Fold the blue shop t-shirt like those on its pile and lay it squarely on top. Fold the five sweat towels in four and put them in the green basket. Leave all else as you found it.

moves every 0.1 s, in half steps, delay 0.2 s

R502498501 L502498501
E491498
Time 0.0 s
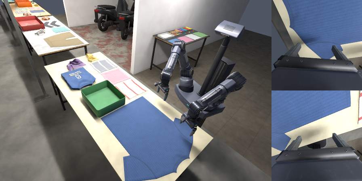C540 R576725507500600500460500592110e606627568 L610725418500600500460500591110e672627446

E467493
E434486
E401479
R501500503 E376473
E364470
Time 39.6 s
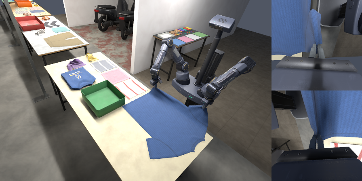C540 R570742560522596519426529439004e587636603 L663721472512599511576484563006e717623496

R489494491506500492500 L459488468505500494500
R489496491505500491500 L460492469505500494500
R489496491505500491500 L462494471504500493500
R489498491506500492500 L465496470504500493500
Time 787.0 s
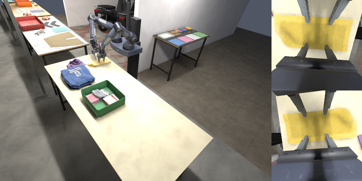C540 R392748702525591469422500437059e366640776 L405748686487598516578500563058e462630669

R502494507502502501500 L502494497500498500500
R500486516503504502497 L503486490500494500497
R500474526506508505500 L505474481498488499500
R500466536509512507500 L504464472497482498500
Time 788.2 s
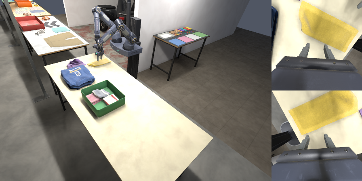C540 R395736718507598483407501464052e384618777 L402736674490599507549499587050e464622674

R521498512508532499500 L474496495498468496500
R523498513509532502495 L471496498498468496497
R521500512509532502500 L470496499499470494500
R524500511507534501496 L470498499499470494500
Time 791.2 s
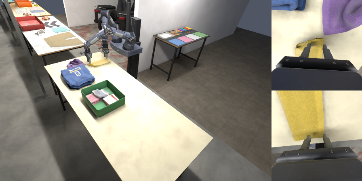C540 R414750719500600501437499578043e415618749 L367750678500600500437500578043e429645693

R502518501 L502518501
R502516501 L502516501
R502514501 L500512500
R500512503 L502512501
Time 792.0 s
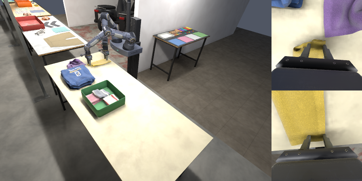C540 R414756719500600501437500578043e415624744 L367756677500600500437500578043e428650693

R500504503500500500500
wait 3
R500504503500500500497 L502504501500500500495
hold
L502504501502500501495
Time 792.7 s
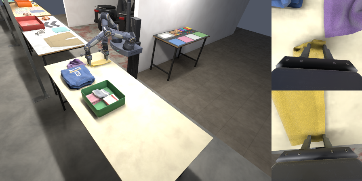C540 R415757718500600500437500578040e415624744 L367756677500600500437500578043e427650693

L502504504502500501500
hold
hold
R500504503502500501496 L502504504502500501496
hold
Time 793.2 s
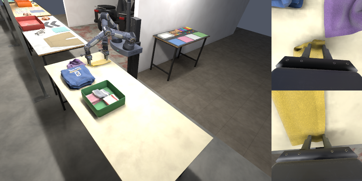C540 R414757718500600500437500578038e414624744 L367756677500600500437500578038e427650693

hold
R500504503500500500496 L500504503500500500496
hold
hold
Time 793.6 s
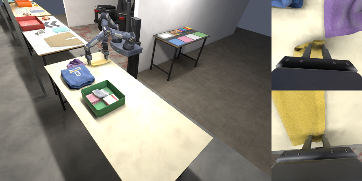C540 R414757718500600500437500578034e415624744 L367756677500600500437500578035e427650693

R500504503500500500495 L502506504503500500496
hold
hold
R502506504502500501496 L502504504502500501496
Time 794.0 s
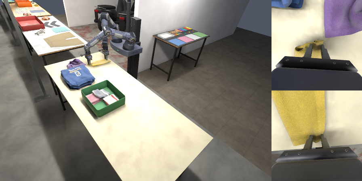C540 R414757718500600500437500578028e414624744 L367756677500600500437500577028e427650693

R502506504502500501496
R500504503500500500494 L503506502500502500495
hold
L502506504
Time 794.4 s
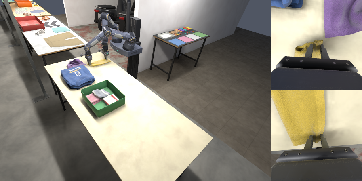C540 R414757718500600500437500578025e415624744 L367756677500600500437500577025e427650693

hold
hold
hold
R502506504502500501496 L502506504502500501495
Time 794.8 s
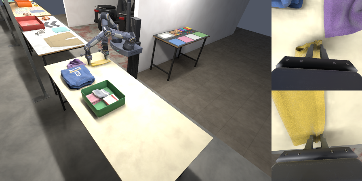C540 R414757718500600500437500578020e414624744 L367756677500600500437500578021e427650693

hold
hold
hold
R501506506501500498495 L502506504500500500496
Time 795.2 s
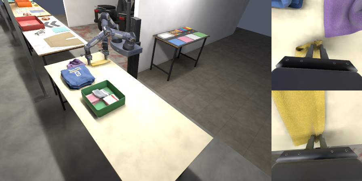C540 R414757718500600500437500578018e415624744 L367756677499600500437500578021e428650693

hold
R501506506500500500495 L502506504501500498495
hold
R502506504502500501496 L503506502500500500495
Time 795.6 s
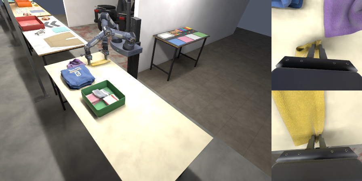C540 R414757718500600500437500578014e414624744 L367756677499600500437500578015e428650693

hold
R501506506503500500497
hold
hold
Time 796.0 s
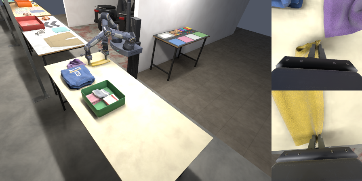C540 R414757718500600500437500578008e415624744 L367756677500600500437500578011e427650693

R502506504500500500500 L502506501501500498490
hold
L502506501500500500497
L503506502500500500495
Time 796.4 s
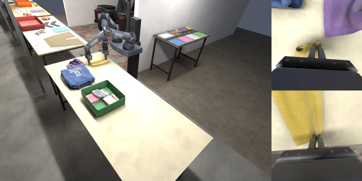C540 R414757718500600500437500578007e415624744 L367756677500600500437500578009e427650693

L503506502500500500495
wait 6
R502502504 L502502501
R502496504 L502498501
R503486502 L503488500
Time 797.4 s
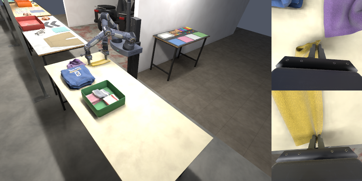C540 R414757718500600500437500578007e415624744 L367756677500600500437500578009e427650693

R506476499 L506478499
R507468495500500500490 L508468496
R509464492 L508464493
R510462490 L509462492
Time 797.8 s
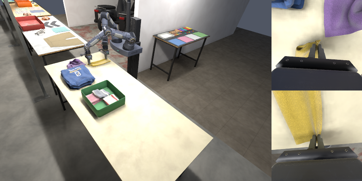C540 R415754718500600500437500578005e415622746 L367754677500600500437500578009e428648693

R511464489 L510464490
R514466486 L513466487
R515468484 L512468484e518482484
R516470482 L515472484
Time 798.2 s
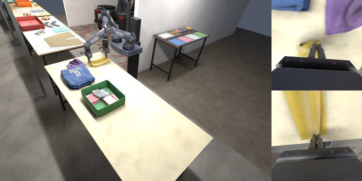C540 R416747716500600500437500578004e417617750 L368747675500600500437500578009e431643692

R518472481 L518472481
R520474478502500501500 L518474481
R521478476503500502500 L519476479502500501500
R521482476506500505500 L520480478505500504500
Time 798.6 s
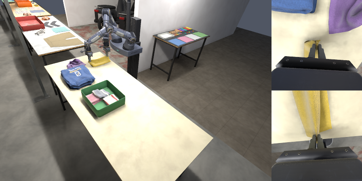C540 R420740712500600500437500578004e419614752 L372740671500600500437500578009e435638689

R521484476508500506500 L519480479508500506500
R521486476508500506500 L519484479509500507500
R519490479506500505500 L518488481508500506500
R514494483505500504500 L514490483506500505500
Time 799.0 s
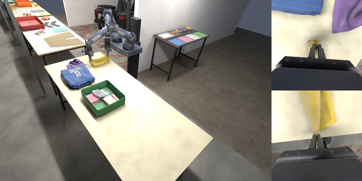C540 R424736706497600504437495577004e425614751 L376736667498600503437496577009e440635685

R510498490503500502500 L509494492505500504500
R505498497
L502498501
hold
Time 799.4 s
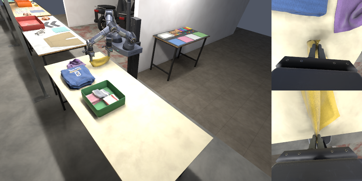C540 R427735703494599508437490577004e429616748 L378734663494599508437490577009e444633681

R500500503
hold
hold
R503500500502500504500 L503498502
R507502498 L504498501
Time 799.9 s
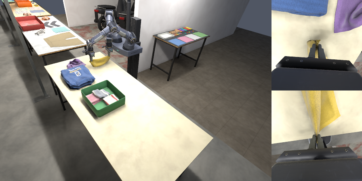C540 R428734702494599508437490577004e429616748 L379734663494599508437490577009e445633681

R513504493506500505500 L508498499
R519506489508500506500 L510500497
R522508485509500507500 L512500497498500499500
R524512483511500509500 L515498497
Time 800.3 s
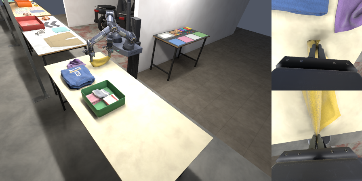C540 R429735701491599511438485577004e431617746 L380734662494599508437490577009e445633680

R524514483511500509500 L514496498496500499500
R524516486511500509500 L514498498
R521518486511500509500 L514498501497500498500
R520520485511500509500 L514498498
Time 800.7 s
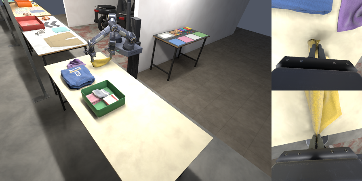C540 R434738697486597518439477575004e438623741 L382734661494600507437491577009e446631680

R520520485511500509500 L514498498497502498500
R520522488510500510500 L517500498495500496500
R517524491510500510500 L516500500495500496500
R516526490511500509500 L516500500495500496500
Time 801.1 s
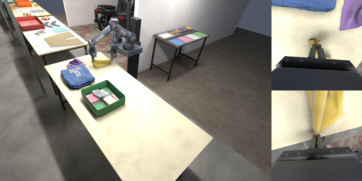C540 R439742693479594527441466573004e444632735 L386734661496600504437494578009e447630681

R514526488511500509500 L514500501495500496500
R512524492509500507500 L512498502495500496500
R508518496506500505500 L509498502
R504512498505500504500 L507500501
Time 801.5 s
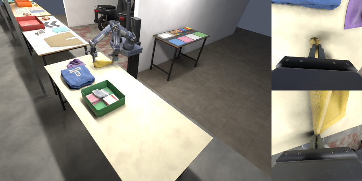C540 R442748691472590534443456570004e450643730 L389735660499600501437498578009e448628682

R503504500 L504500501498500499500
hold
hold
hold
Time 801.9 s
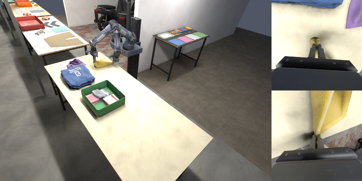C540 R443751690470588537444453568004e452649728 L390735660500600500437500578009e448628682

hold
hold
L499498504
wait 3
L502498501500500500510
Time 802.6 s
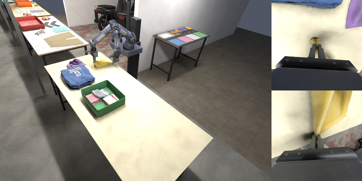C540 R443750690470588537444453568004e452649728 L390735660500600500437500578009e447628683

L502498501500500500506
hold
hold
hold
hold
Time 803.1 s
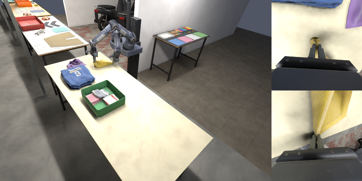C540 R443750690470588537444453568004e452649728 L390735660500600501437499578009e448628682

L500498503500500500515
hold
hold
hold
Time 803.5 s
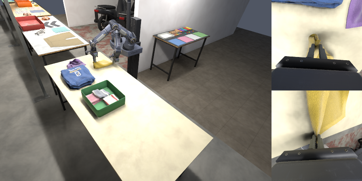C540 R443750690470588537444453568004e452649728 L390735660500600501437499578015e448628683

hold
hold
L500498503497500500515
hold
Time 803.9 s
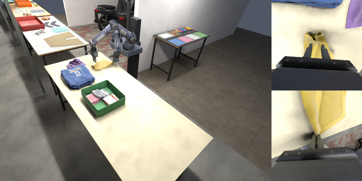C540 R443750690470588537444453568004e452649728 L390735660500600501437499578030e448628682

L500498503500500500500
L500498503
hold
hold
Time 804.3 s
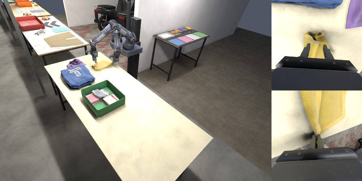C540 R443750690470588537444453568004e452649728 L390735660500600500437500578045e448628683

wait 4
R503502500503500502500
R504506498506500505500
R505510497508500506500
R505510497508500506500
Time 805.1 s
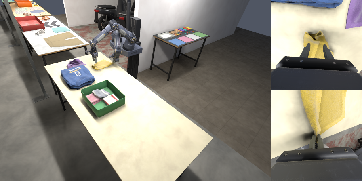C540 R443751690470588537445452568004e452650728 L390735660500600500437500578045e448628683

R507510498508500506500
R506508499505500507510
R502502501502500504508
R499498504502500501515
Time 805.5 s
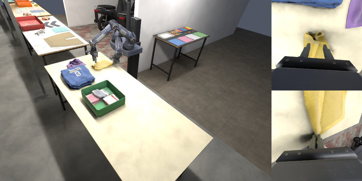C540 R444753688466584542447446565004e454658726 L390735660500600500437500578045e448628683

R497496508
R497494508500500500511
R497492508
R497494508
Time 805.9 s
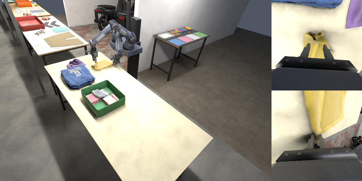C540 R444753689465583544448444564014e455659726 L390735660500600500437500578045e448628683

hold
R499496502
R507492495 L506492499500502500500
R511484489 L509486495500506500500
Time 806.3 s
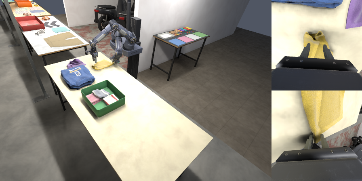C540 R444752690465583544448444564025e454657726 L390735660500600500437500578045e448628683

R514470486494500495500 L519480489500508500500
R509454489487500490506 L525474484500510500500
R499442502481500485500 L531472484500512500500
R486440514478500483510 L534474483500514500500
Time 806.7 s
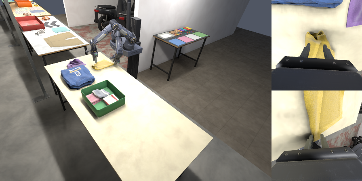C540 R445749687466584542447445565025e454656727 L392733659500600501440499580045e450626682

R476442524473500479500 L536480483500516500500
R471452530473498479511 L536484483498520499500
R470468528481488482500 L541488481498520499500
R474484523490478487512 L543488481500520500500
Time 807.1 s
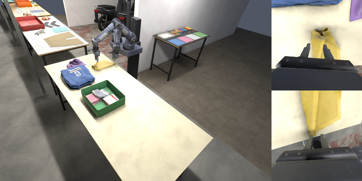C540 R443737689477593528441464572025e448635734 L399728655500600501448499585045e457622680

R477494520496470489500 L542492482500522500500
R474494520496466492500e455476521 L542492485499522502500
R471494523496466492500e453478521 L541494494500522500500
R469494524496466492500e454478522 L538494500500522500500
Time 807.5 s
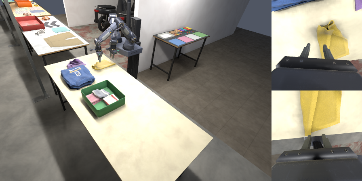C540 R437733693485597516428478566037e439623741 L408726650500600500462500593045e464619677

R466494524496466492500e456480524 L533496506500522500500
R467494525496466492503e456482524 L528498512500522500500
R467496525497466490500e453484524 L529500518500522500500
R466496524496466489505 L534502522498522499500
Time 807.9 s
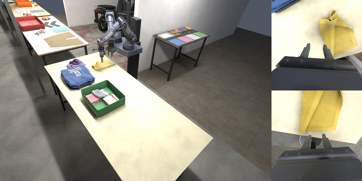C540 R431732698488599510412484546037e429618746 L416725649499600500478500598045e471617676

R466496524495466491500 L535504523498522499500
R469496524496466492500 L537504524500522500500
R470498522496466492500 L539506525500522500500
R474498520496466492500 L537506527500522500500
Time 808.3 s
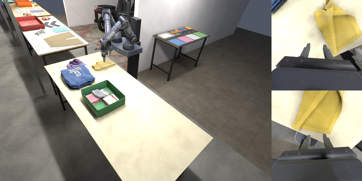C540 R423731702493600504403492523042e419615752 L422726653500600500494500600045e475614677

R476498517496466492500 L534506527500522500500
R480498515498466493500 L534506527500522500500
R480500515500466497500 L534508527500522500500
R480502515500466500500 L532508528500522500500
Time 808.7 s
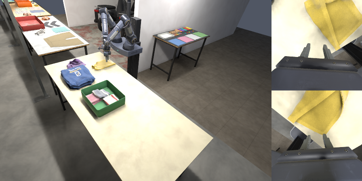C540 R418731706498600501400498497042e409614757 L430727658499600500511500599045e480611678

R482506514500464500500 L532510530500520500500
R482510514500464500500 L532514533501518498500
R482512514500466500500 L528516535500518500500
R484512513500466500500 L524516537500518500500
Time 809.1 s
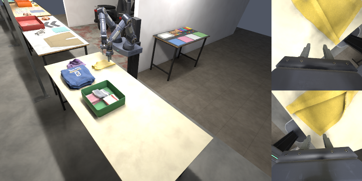C540 R413732708500600500404500472042e403615760 L437729664499600500526500596045e484610679

R486514512500464500500 L522518540500516500500
R486516512500464500500 L519518541500516500500
R486518512500464500500 L516520541500516500500
R487520510500466500500 L513520541500516500500
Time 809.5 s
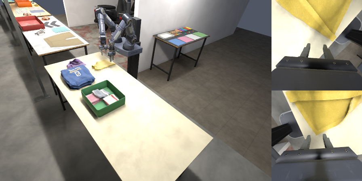C540 R410735711500600500415500448042e398617761 L442733671500600500538500592045e484609680

R488520508500466500500 L513522541500516500500
R491520508500466500500 L513522541500516500500
R493516505498474499500 L511516531500512500500
R496512505498480499500 L507510523500508500500
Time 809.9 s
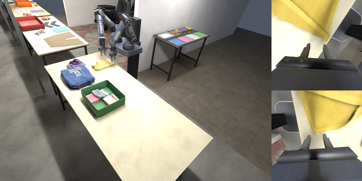C540 R407739712500600501431500427042e393620760 L445738680499600500549500587045e481609681

L503504512
R500500503
L502500501
hold
